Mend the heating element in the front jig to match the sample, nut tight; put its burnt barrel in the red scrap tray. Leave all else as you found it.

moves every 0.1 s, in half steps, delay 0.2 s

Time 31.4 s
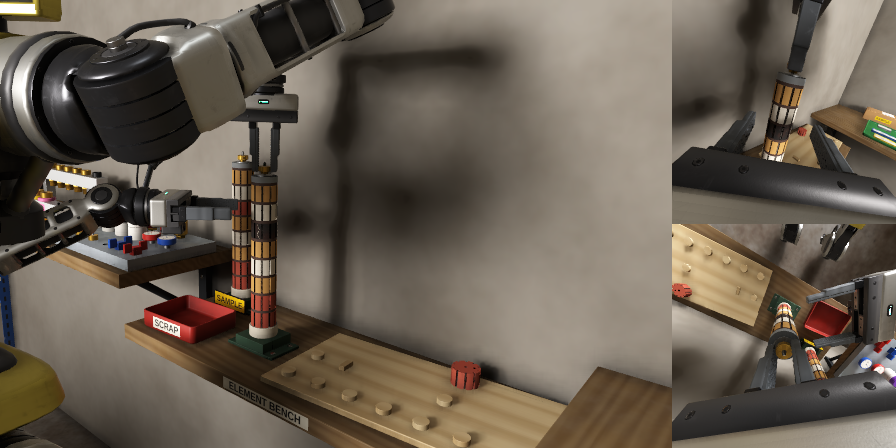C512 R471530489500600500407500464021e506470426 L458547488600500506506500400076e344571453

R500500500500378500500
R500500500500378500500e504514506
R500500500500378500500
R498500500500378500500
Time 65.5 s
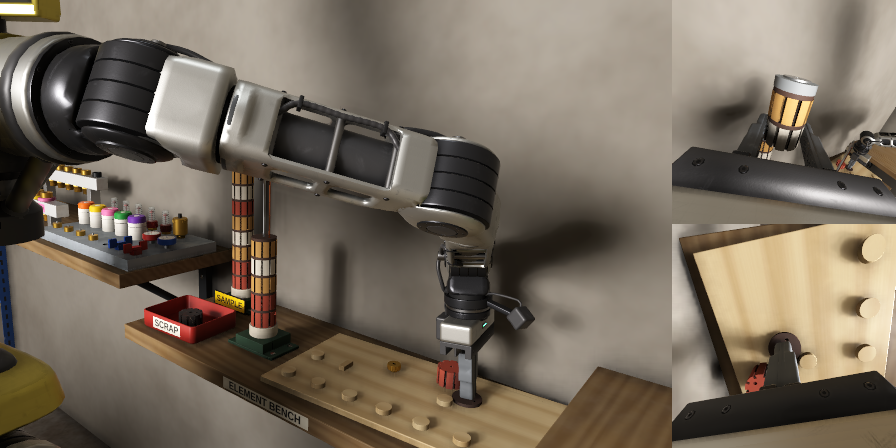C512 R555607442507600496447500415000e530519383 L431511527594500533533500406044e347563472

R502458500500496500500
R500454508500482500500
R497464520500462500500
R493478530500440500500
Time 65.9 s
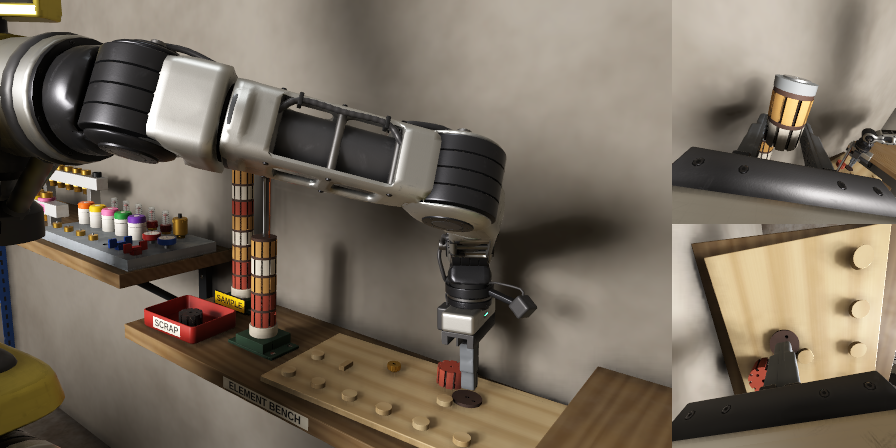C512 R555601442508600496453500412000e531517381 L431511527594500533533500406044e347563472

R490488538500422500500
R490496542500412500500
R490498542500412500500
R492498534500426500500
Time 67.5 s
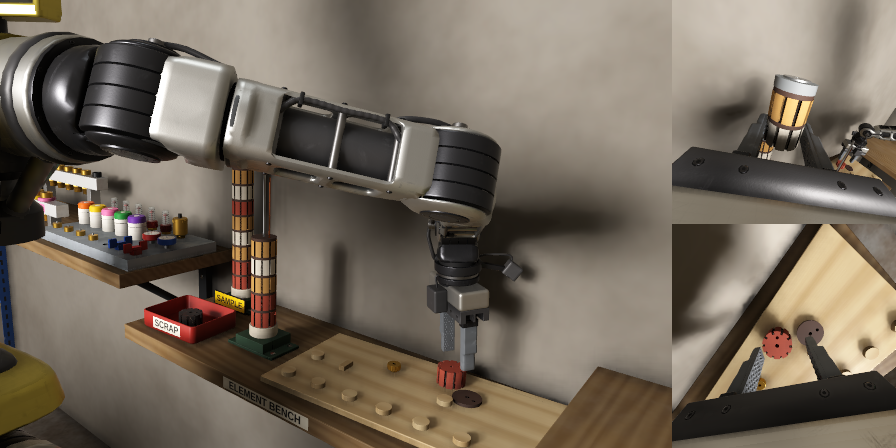C512 R553597450509600501510500401058e531516385 L431511527594500533533500406044e347563472

R508502460500580500500
R505508470500562500500
R503520482500538500500
R502532492500516500500
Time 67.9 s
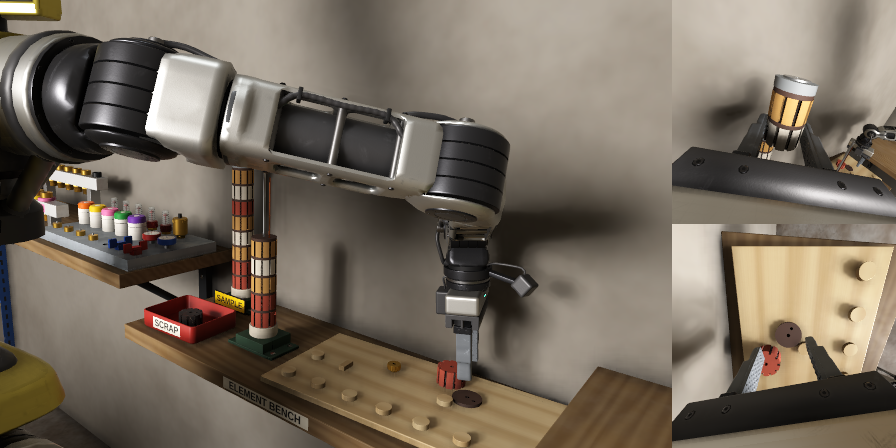C512 R555597442508600496454500411058e531515380 L431511527594500533533500406044e347563472

R500538500
R500540500
R500532500500500500500
R500522500
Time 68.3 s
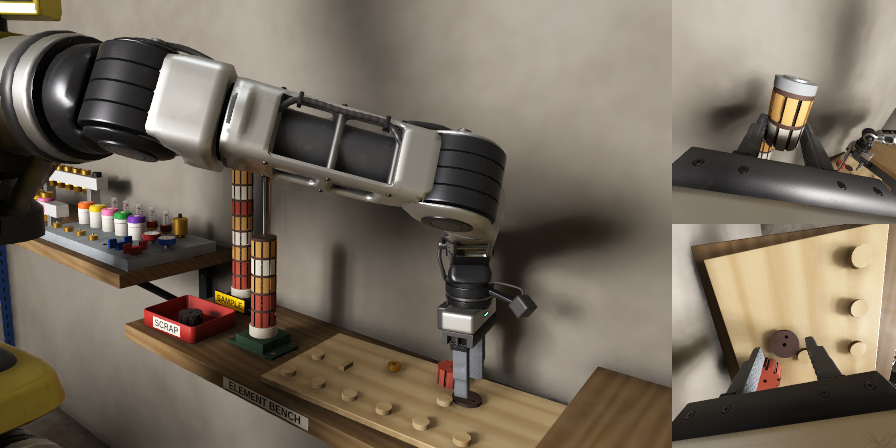C512 R556605441507600496448500415058e530519382 L431511527594500533533500406044e347563472

R500512500
hold
hold
hold
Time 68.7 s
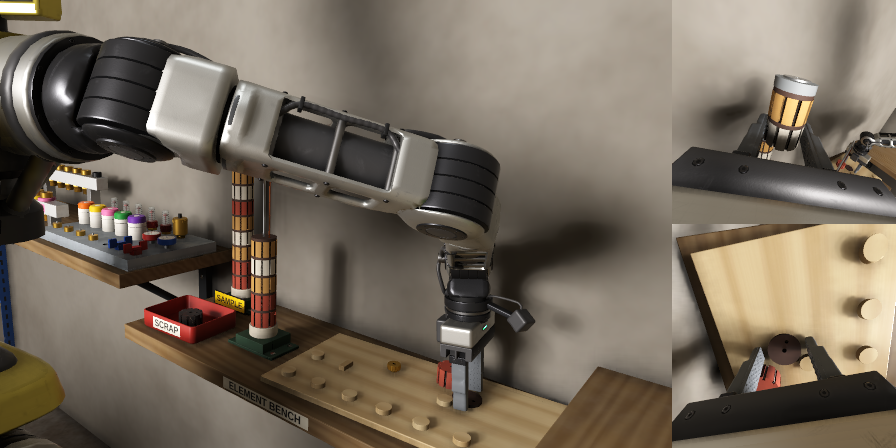C512 R555608441507600495447500415058e530520383 L431511527594500533533500406044e347563472

hold
hold
R500498502
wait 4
R500500498500500500460
R500502498500500500460
R500502498500500500460
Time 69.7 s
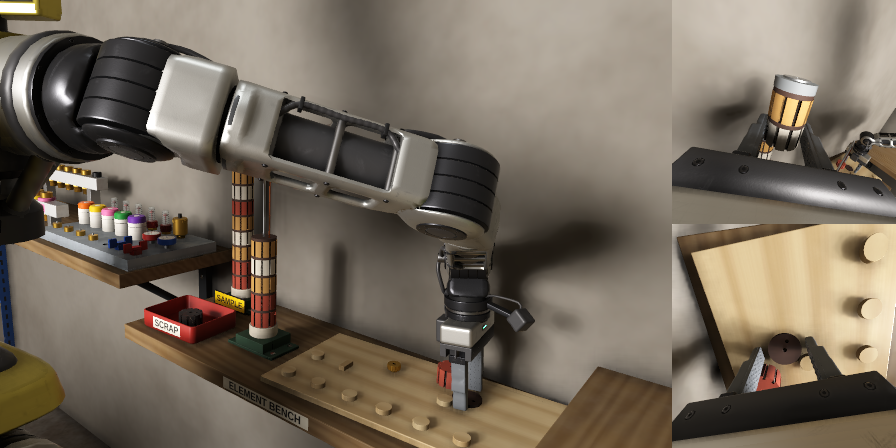C512 R555608441507600495447500415058e530520383 L431511527594500533533500406044e347563472

R500502498500500500490
R500500498500500500490
R500494498500500500490
R500484500
R500466502500498500500
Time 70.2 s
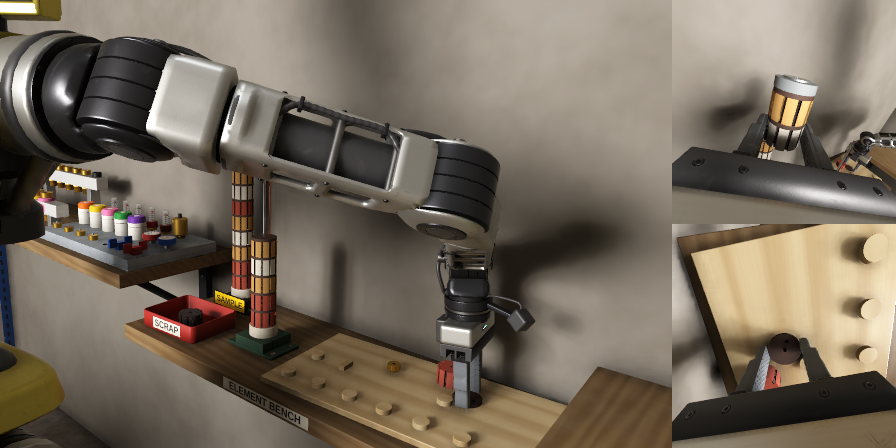C512 R555608441507600495447500415043e530520383 L431511527594500533533500406044e347563472

R500456504500492500500
R497458512500476500500
R495470522500456500500
R492482534500434500500
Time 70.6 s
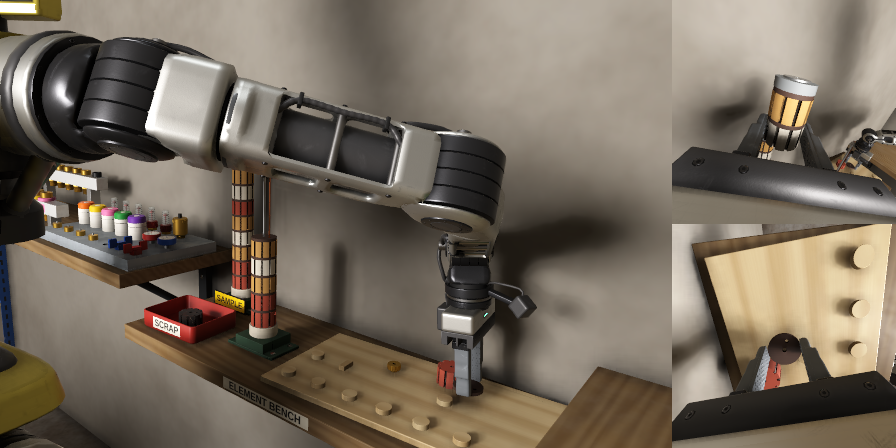C512 R555601442508600496451500413043e531517381 L431511527594500533533500406044e347563472

R490492542500418500500
R490496544500412500500
R490496540500418500500e499496526
R491496532500436500500
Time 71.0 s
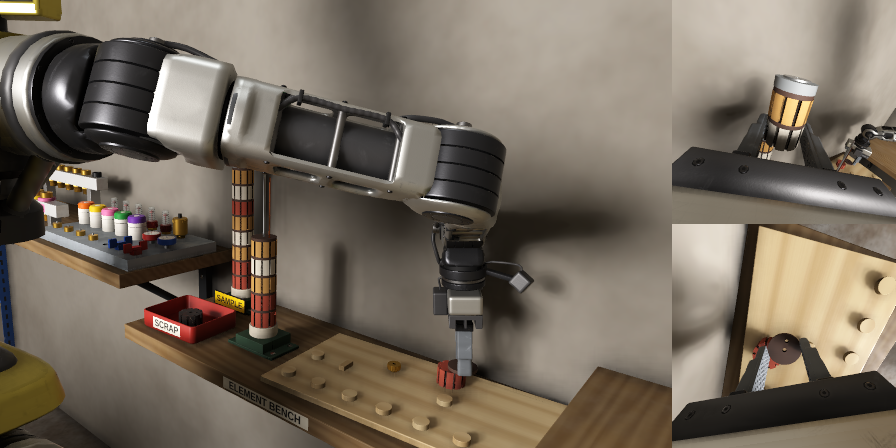C512 R553597450509600501509500400043e531517385 L431511527594500533533500406044e347563472

R495498522500456500500
R498500510500478500500
hold
hold
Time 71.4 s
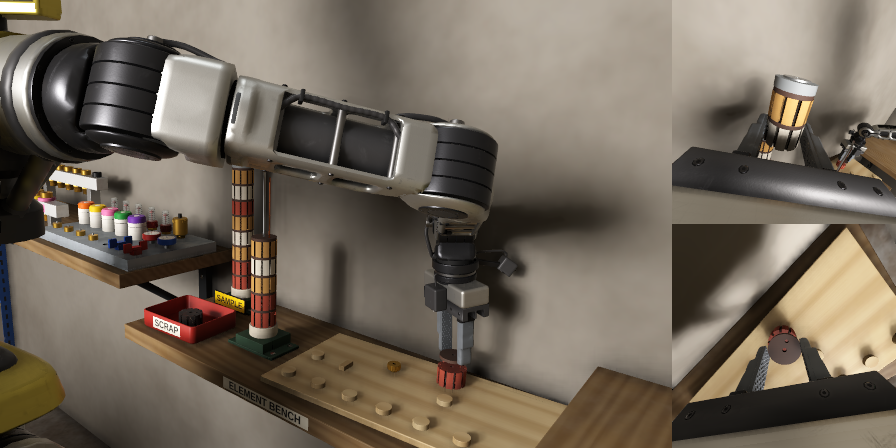C512 R552597455508600504541500409043e530516388 L431511527594500533533500406044e347563472

R500500498500500500500
hold
R500504500
R500510500
R500516498
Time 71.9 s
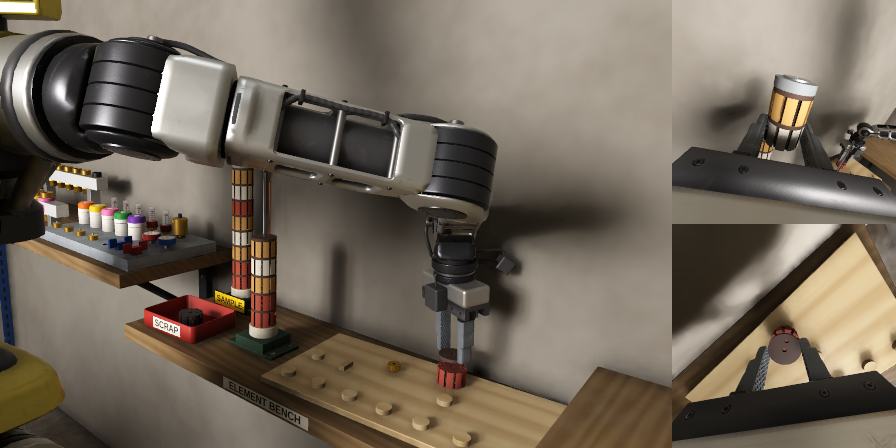C512 R552597455508600504542500409043e530516388 L431511527594500533533500406044e347563472

R500518498
R500516500
R500510500500500500519
hold
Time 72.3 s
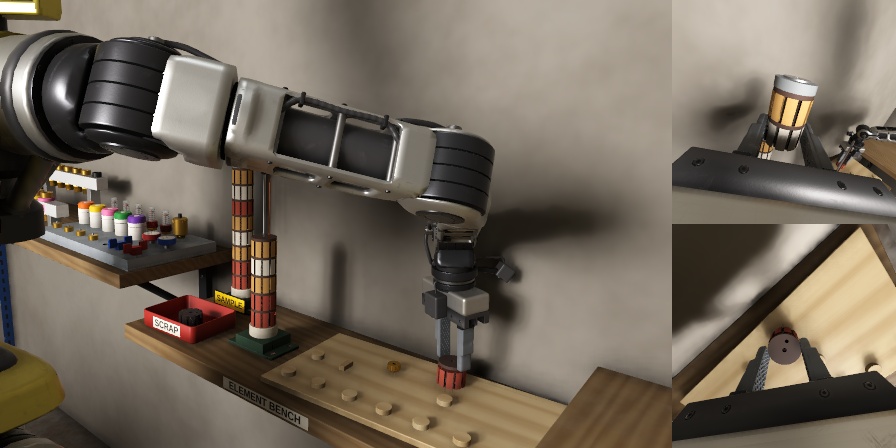C512 R552601455508600504542500409043e530518389 L431511527594500533533500406044e347563472

R498502500
hold
R500500500500498498500
R502500500504494496500
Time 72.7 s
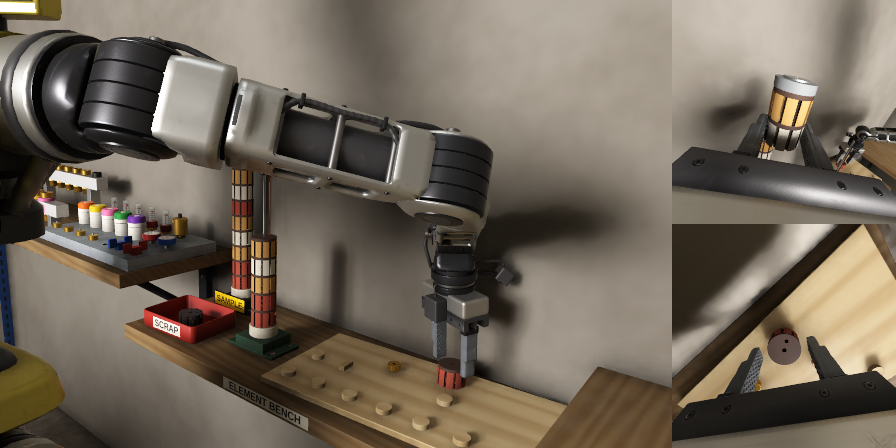C512 R552601455508600504542500409062e530518389 L431511527594500533533500406044e347563472

R502502500508490490500
R502506500515482483500
R504506500521474477500
R504506500523468473500
